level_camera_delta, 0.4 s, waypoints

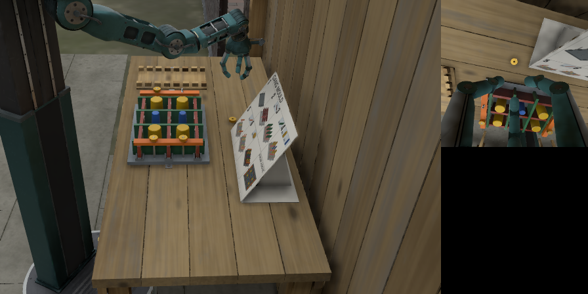R 99 834 1663, -1 100 0, -23 0 -97, 43, tips 0 -30 152, 25 15 152, -26 15 153. Base. Camera 1054, 3 58 82, 100 -5 0

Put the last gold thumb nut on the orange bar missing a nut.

R500598500500500500501t500500500i500500500m500500499 B500500500
